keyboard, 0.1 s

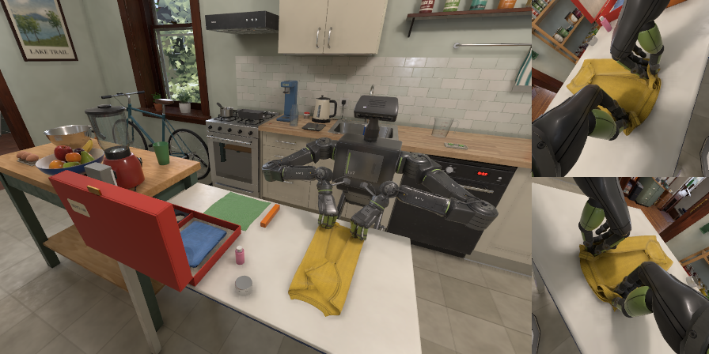R 280 652 829, 0 100 -1, 7 -1 -100, 0, tips 15 37 124, 21 52 126, 3 51 125, -13 48 122, -28 49 109. L 380 652 771, -1 100 0, 89 1 45, 0, tips 16 -39 124, 21 -50 125, 7 -51 125, -13 -47 121, -28 -49 109. Base. Camera 1469, 0 45 89, 100 -1 0

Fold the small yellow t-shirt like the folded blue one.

-
